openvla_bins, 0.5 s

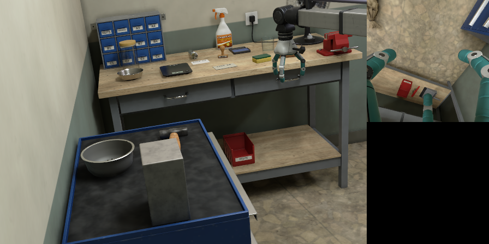R 429 -199 1952, 11 92 37, -99 12 -1, 110, tips 0 -64 147, 54 31 147, -54 31 147. Camera 653, -11 -92 -36

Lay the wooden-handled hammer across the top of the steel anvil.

53 156 79 131 147 137 153 128 138 128 121 124 128 135 124 128
